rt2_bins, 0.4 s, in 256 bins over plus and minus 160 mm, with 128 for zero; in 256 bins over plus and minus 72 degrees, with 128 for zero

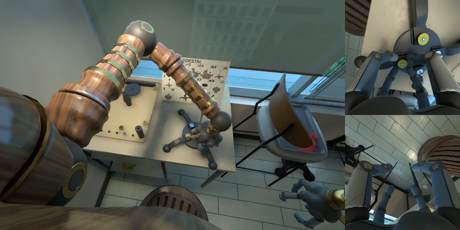R 304 -500 933, 0 0 -100, 0 100 0, 80, tips 0 -50 179, 50 0 179, 0 50 179, -50 0 179. L 472 -38 929, 12 11 -99, 16 98 13, 41, tips 0 30 179, 30 0 179, 0 -31 179, -29 0 179. Base. Camera 102 17 1702, 52 17 -84, 31 -95 0

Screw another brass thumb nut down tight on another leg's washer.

0 128 128 128 128 128 128 151 128 128 128 128 128 128 128 128 128 128 128 128 128 128 129 122 124 177 202 128 128 128 128 128 128 128 128 128 128 128 128 128 128 128
